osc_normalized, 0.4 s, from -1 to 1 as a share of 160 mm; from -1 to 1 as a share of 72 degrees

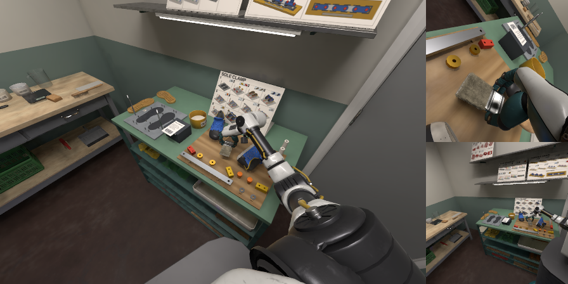R 527 -406 66, 9 -7 -99, 78 62 3, 45, tips 15 16 124, 24 75 125, 6 76 125, -10 43 56, -22 42 51. Base. Head -30 45. Camera 66 -46 670, 61 -35 -71, -50 -87 0

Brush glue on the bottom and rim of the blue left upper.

[0.005, -0.002, -0.189, 0.023, 0.032, -0.041, 0.37, 0.000, 0.000, 0.000, 0.000, 0.000, 0.000, 0.000, 0.000, 0.000, 0.000, 0.000, 0.000, 0.000, 0.000, 0.000, 0.000, 0.000, 0.000, 0.000, 0.000]
